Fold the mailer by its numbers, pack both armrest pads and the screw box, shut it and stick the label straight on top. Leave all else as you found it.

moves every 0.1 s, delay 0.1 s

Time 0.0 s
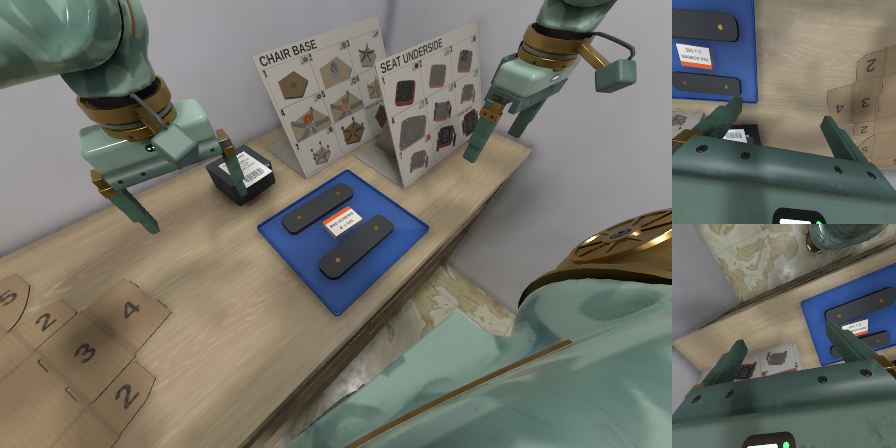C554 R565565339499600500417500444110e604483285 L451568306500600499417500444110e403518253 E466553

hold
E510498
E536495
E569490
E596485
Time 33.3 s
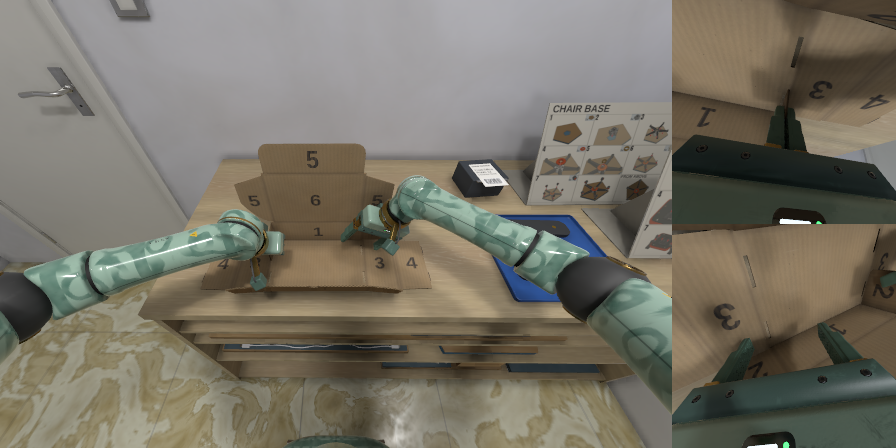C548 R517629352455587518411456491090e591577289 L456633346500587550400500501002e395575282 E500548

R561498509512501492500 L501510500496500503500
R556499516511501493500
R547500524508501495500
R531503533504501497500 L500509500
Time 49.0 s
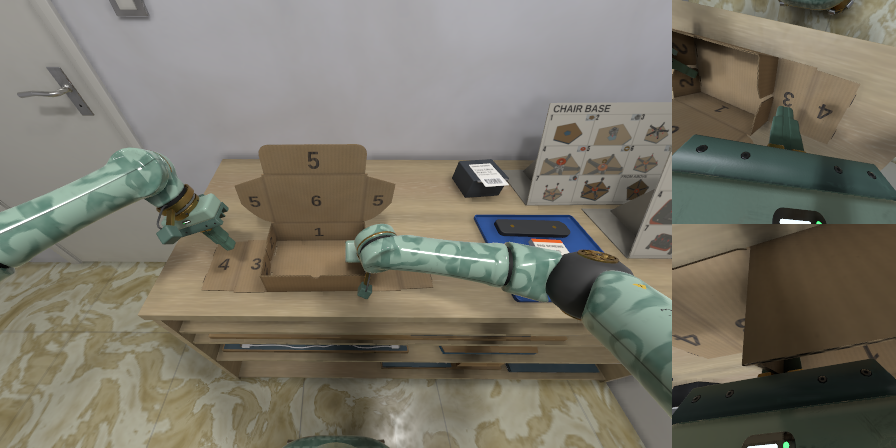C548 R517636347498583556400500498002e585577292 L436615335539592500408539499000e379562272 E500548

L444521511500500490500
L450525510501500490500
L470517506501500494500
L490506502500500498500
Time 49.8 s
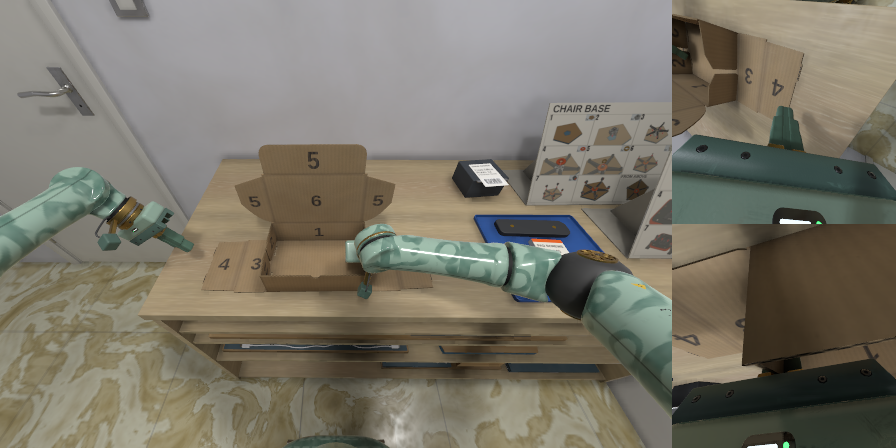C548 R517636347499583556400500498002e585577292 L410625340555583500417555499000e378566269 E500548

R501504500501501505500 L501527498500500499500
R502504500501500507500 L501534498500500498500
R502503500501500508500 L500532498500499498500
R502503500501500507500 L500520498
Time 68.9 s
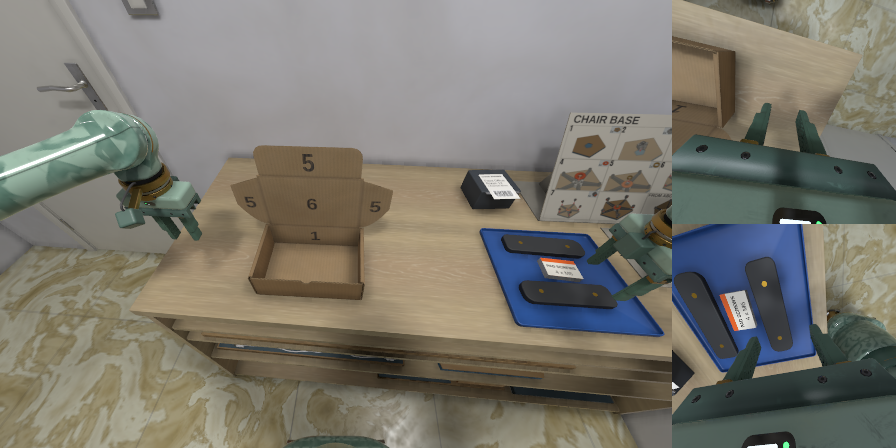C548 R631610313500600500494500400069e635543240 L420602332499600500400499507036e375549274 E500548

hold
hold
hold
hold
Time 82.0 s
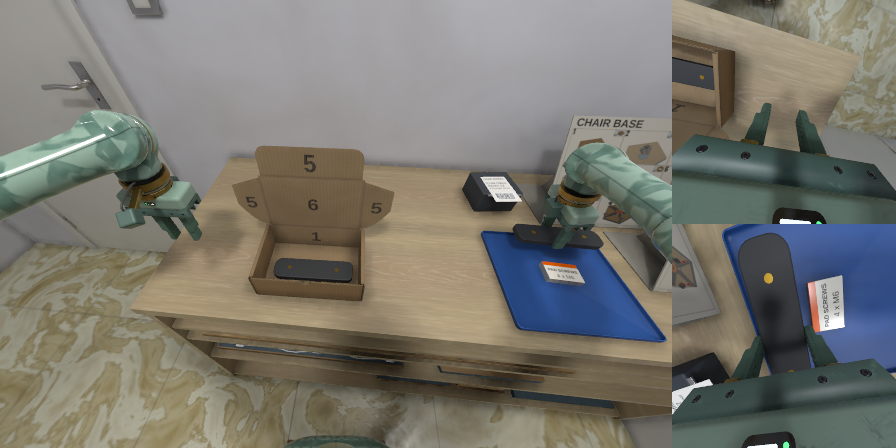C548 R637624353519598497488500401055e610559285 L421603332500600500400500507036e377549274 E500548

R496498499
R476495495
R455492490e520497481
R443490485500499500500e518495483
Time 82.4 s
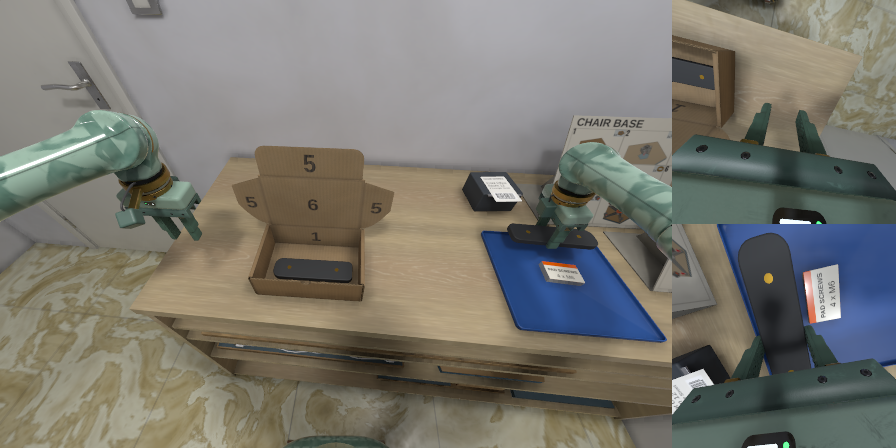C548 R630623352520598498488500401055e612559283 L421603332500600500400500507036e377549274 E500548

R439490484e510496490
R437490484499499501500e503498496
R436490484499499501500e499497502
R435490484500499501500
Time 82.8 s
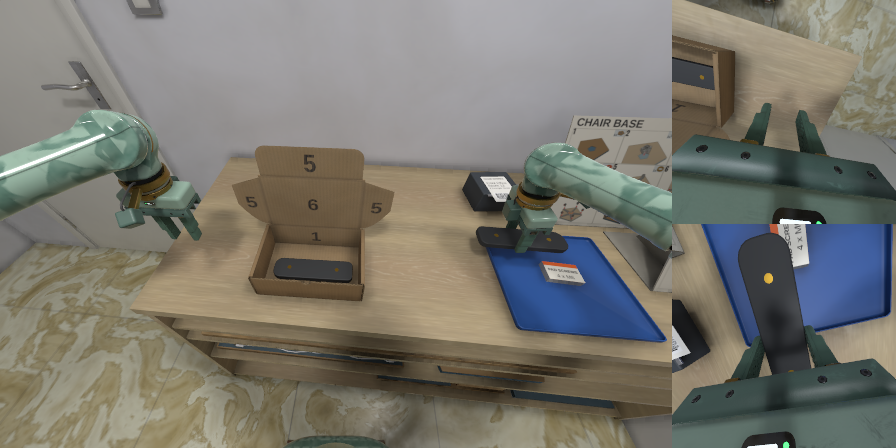C548 R604619345520598498490501401055e617558278 L421603332500600500400500507036e377549274 E500548

R436490484500499501500
R435490484499498501500
R435490485
R435491487
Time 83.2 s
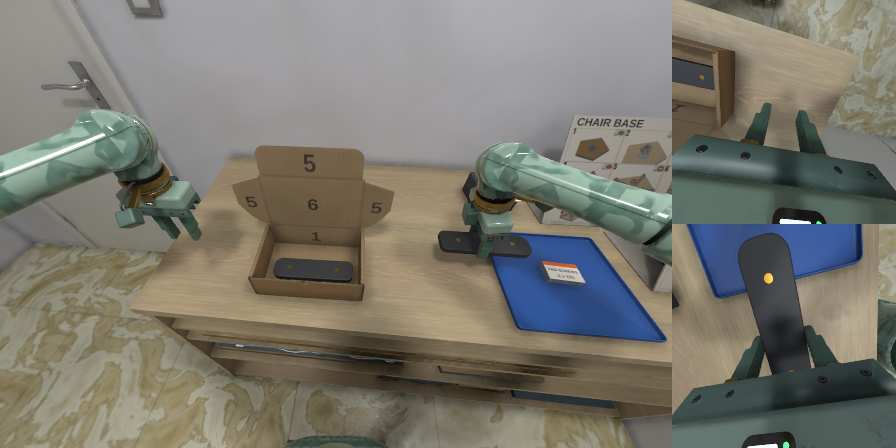C548 R577615338519598499492500400055e614556282 L421602332500600500400500507036e377549274 E500548

R435492489500499500500
R435494492
R434495494
R435497498
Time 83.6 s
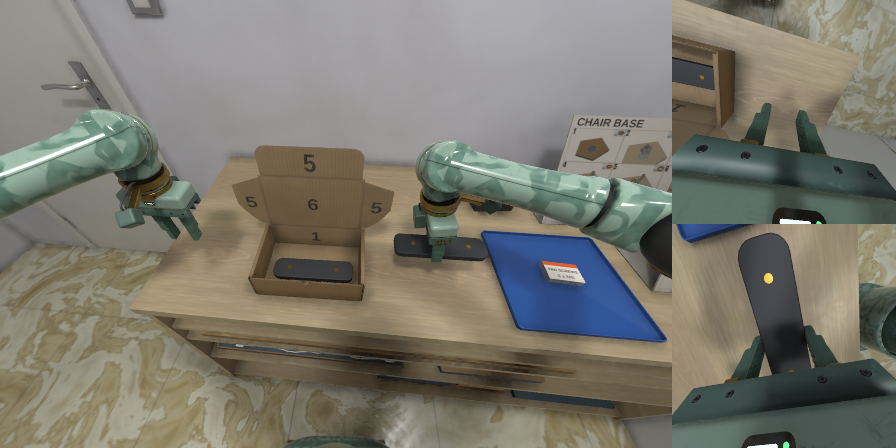C548 R550612334520598499493500400055e601555293 L421602332500600500400500507036e377549274 E500548

R435498500500499501500
R435499501
R435499502
R435499503
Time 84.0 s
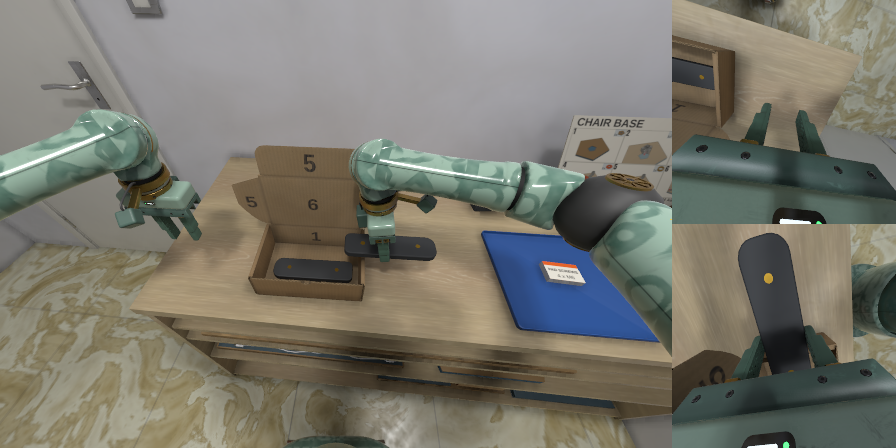C548 R522612334520598498494499400055e579554302 L421602332500600500400500507036e377549274 E500548

R435499502
R435500502
R436501502
R449512501
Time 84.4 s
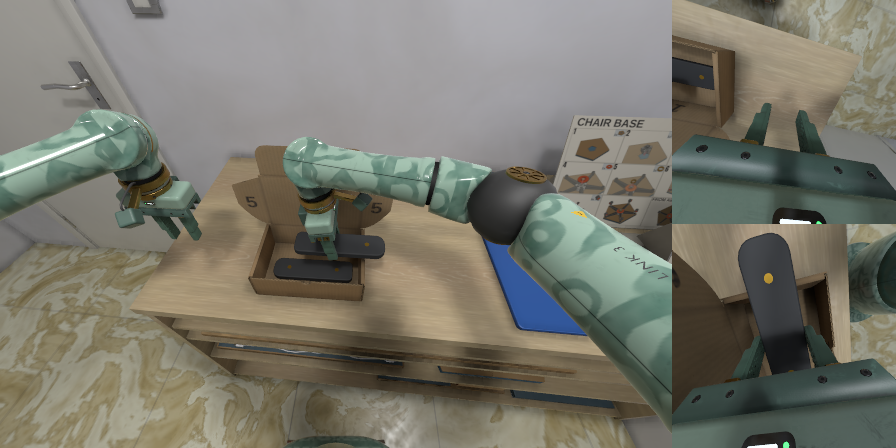C548 R494612335520598498494499400055e552553305 L421602332500600500400500507036e377549274 E500548

R465527500
R483540500
R495546500
R501538501501499500500
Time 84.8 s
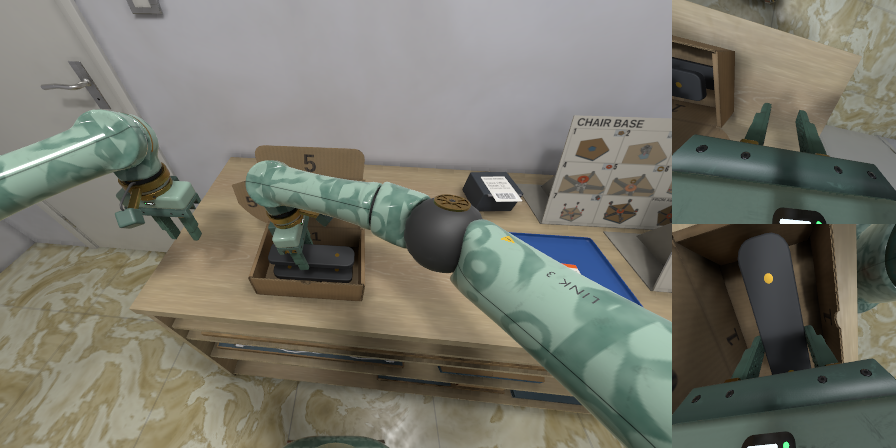C548 R481625335519598498493499400055e532558298 L421602332500600500400500507036e377549274 E500548

R501524500
R501512500
hold
R501500500
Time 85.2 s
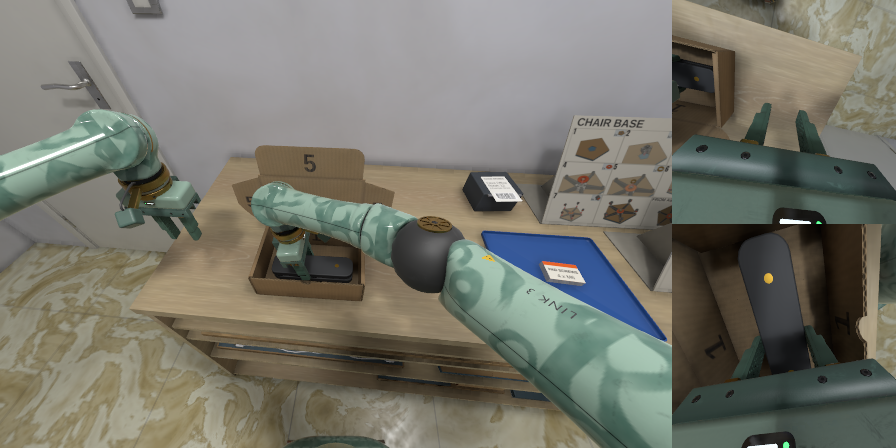C548 R481634335519598499494500400055e528564295 L421602332500600500400500507036e377549274 E500548

hold
hold
hold
R501499500500500500517
hold
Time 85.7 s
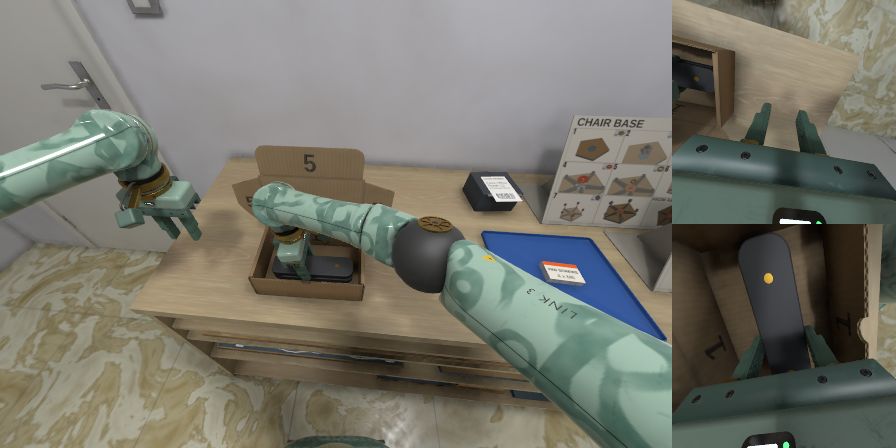C548 R481634335519598499494500400056e528564295 L421602332500600500400500507036e377549274 E500548

hold
R500500499
R500492499
R500471500
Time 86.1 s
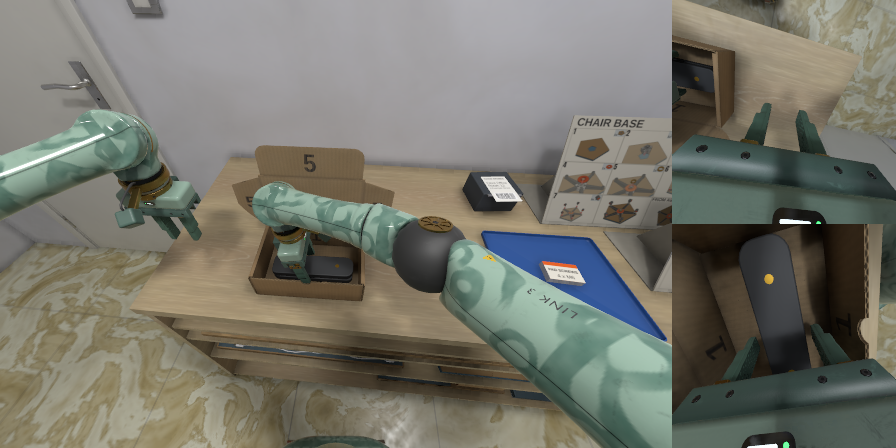C548 R481634335519598499494500400072e528564295 L421602332500600500400500507036e377549274 E500548

R502454500500500501494
R510449500
R524458499500501501500
R544476498
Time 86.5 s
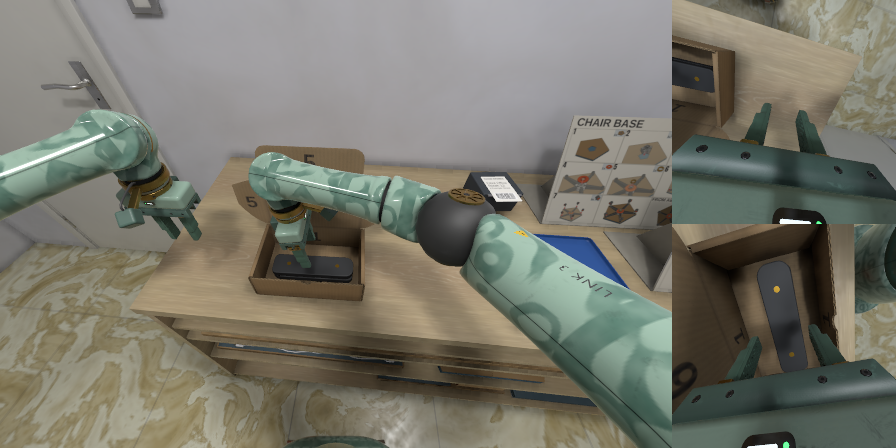C548 R484616335518598500494501400066e536558300 L421602332500600500400500507036e377549274 E500548

R559491497499501502500
R566498496499502502500
R566499496499502502500
R565500496499501502500
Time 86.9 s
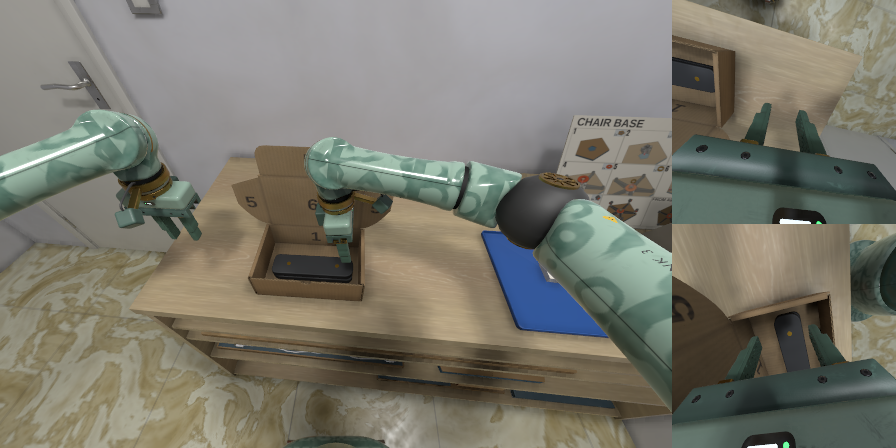C548 R508612334515599500492501400066e562555305 L421602332500600500400500507036e377549274 E500548

R566500496499501502500
R566501496500502502500
R566501497500502502500
R565503498
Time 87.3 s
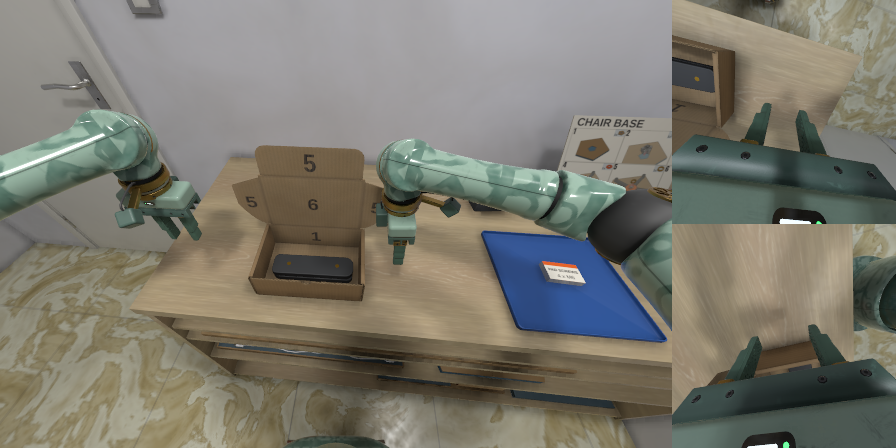C548 R536612333511599500490501400066e589556299 L421602332500600500400500507036e377549274 E500548

R565505499499501501500
R565507500500501502500
R564508500500501502500
R565508500500501502500
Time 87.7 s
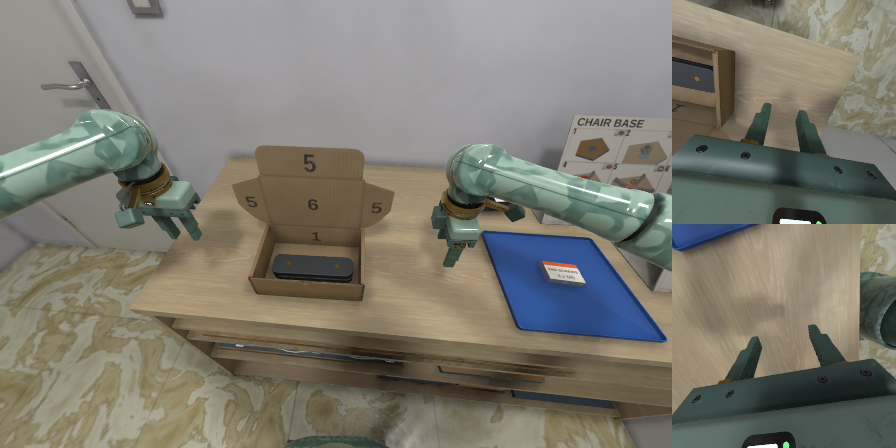C548 R563614333508600500489500401066e610556286 L421602332500600500400500507036e377549274 E500548

R565507500500502502500
R565507500
R563507500500501501500
R563507500501501502500
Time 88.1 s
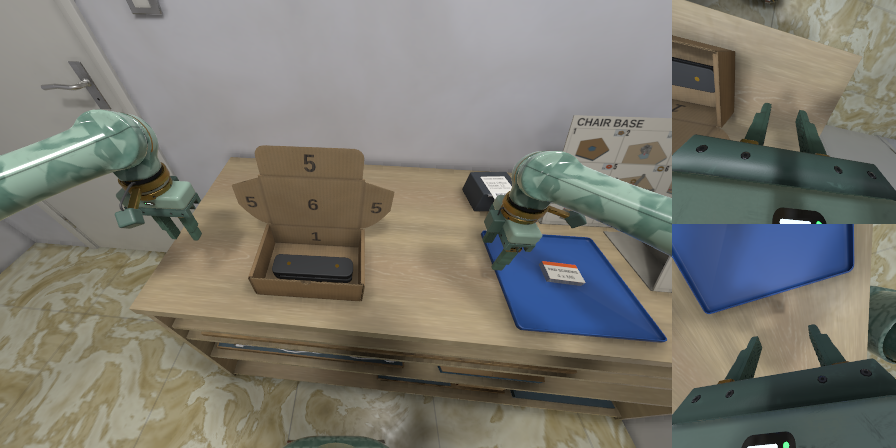C548 R591618334505600499487500401066e622556273 L421602332500600500400500507036e377549274 E500548

R564507500501501502500
R564507500500501502500
R563508500500501502500
R562510500501501501500
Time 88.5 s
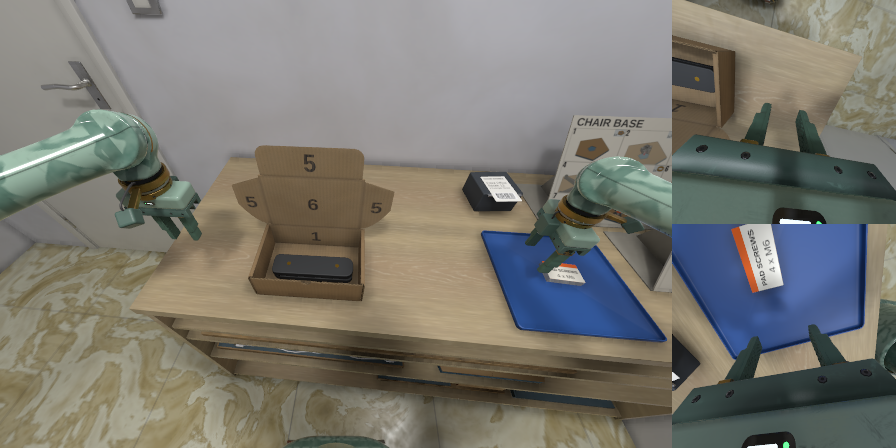C548 R618621335501600499486499401066e627555264 L421602332500600500400500507036e377549274 E500548

R554514499501501501500
R538521498
R522522499
R509514500
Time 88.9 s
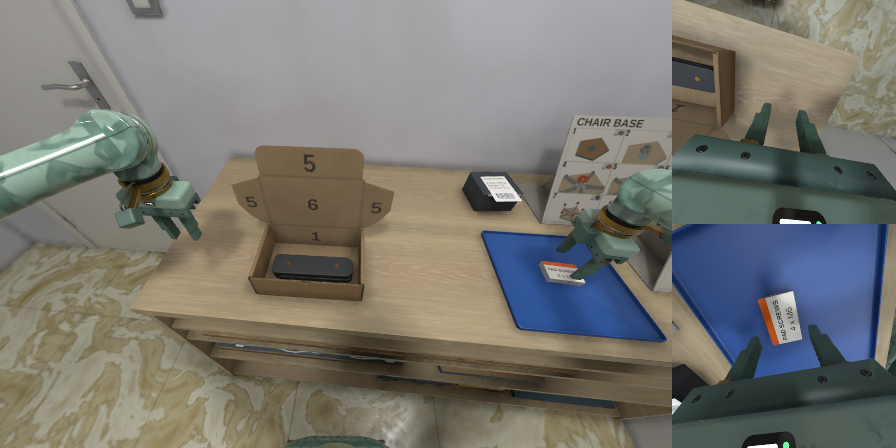C548 R638628334499600500484500401066e627558264 L421602332500600500400500507036e377549274 E500548

hold
hold
hold
hold
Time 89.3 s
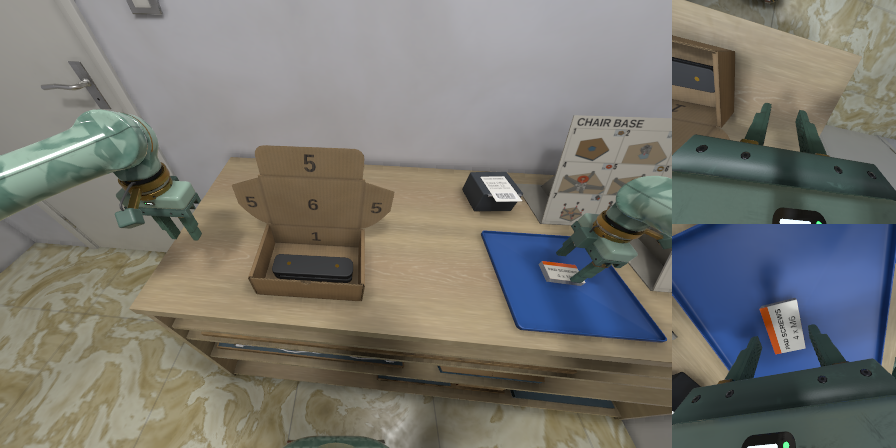C548 R640630335500600500484500401066e626559265 L421602332500600500400500507036e377549274 E500548

R500507499500499500500
R500514499
R500518499
R500517499
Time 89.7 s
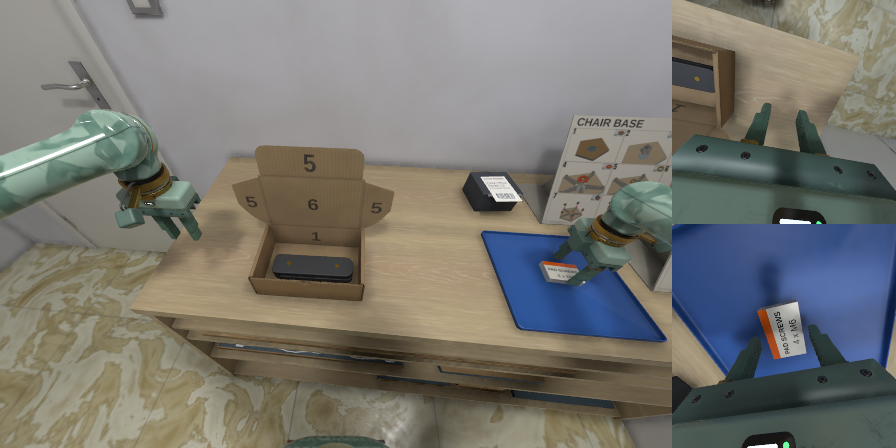C548 R640634334500600500485500401066e625561266 L421602332500600500400500507036e377549274 E500548

R499511499
hold
hold
R500499500
R500499500500500500497
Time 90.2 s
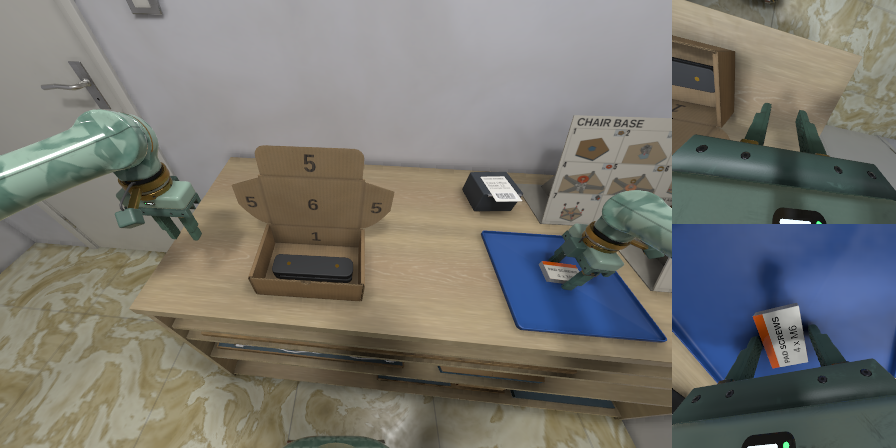C548 R640638334500600500485500401066e624563266 L421602332500600500400500507036e377549274 E500548

hold
R500500500500500500497
hold
R500499500500500500497
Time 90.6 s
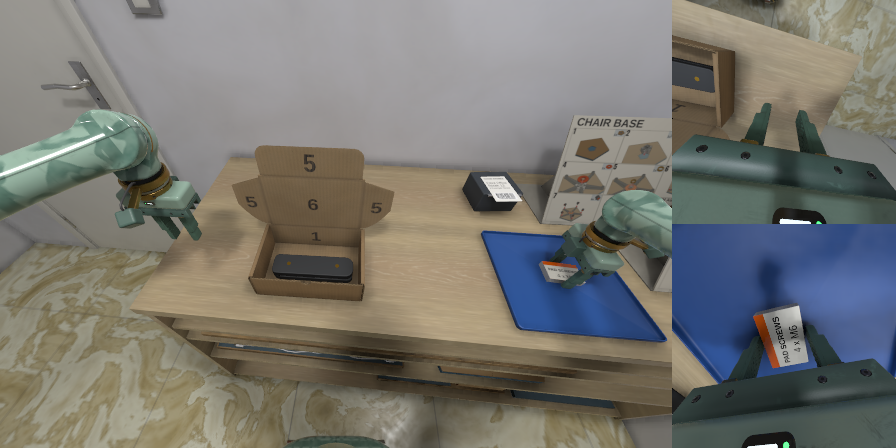C548 R640638334500600500485500401060e624563267 L421602332500600500400500507036e377549274 E500548

hold
R500499499500500500497
hold
R500500500500500500497
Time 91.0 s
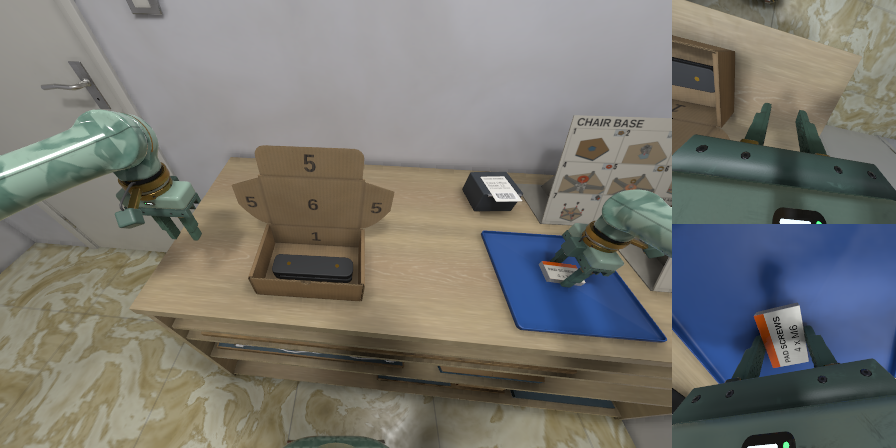C548 R640638334500600500485500401054e624563267 L421602332500600500400500507036e377549274 E500548

hold
R500500500500500500497
hold
R500493499
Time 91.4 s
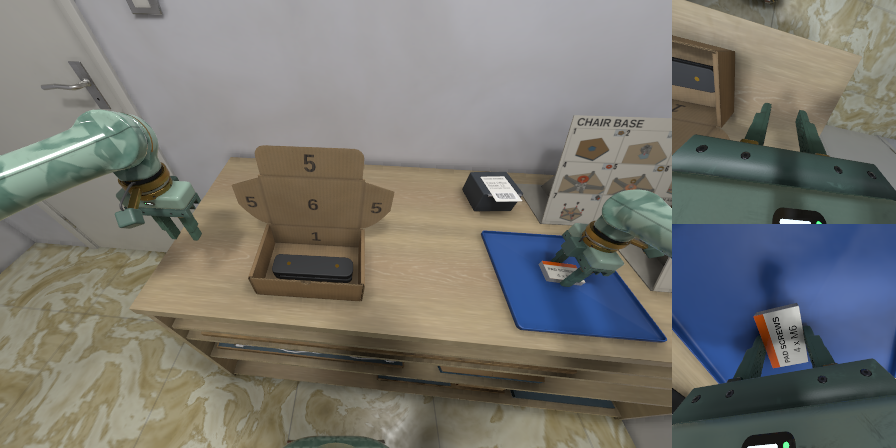C548 R640638334500600500485500401051e623563267 L421602332500600500400500507036e377549274 E500548

R500480500
R500469500
R500467500
R500474500
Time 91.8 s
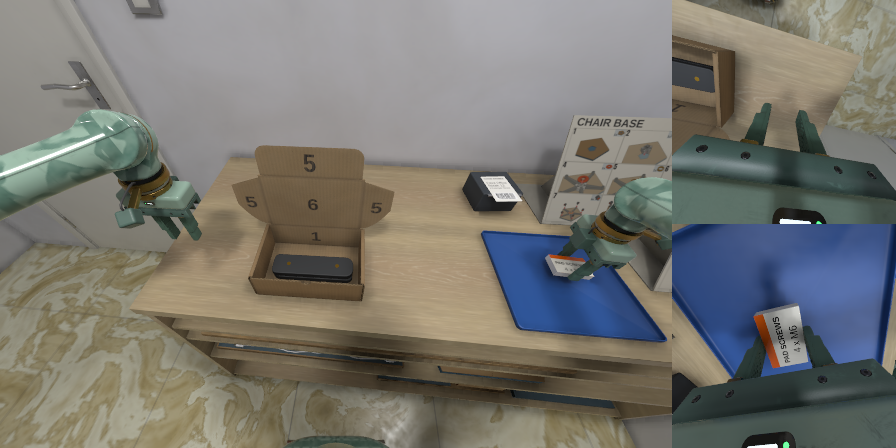C548 R640629334500600500485500401051e625560265 L421602332500600500400500507036e377549274 E500548

R499487500
hold
hold
R473495499500499500500
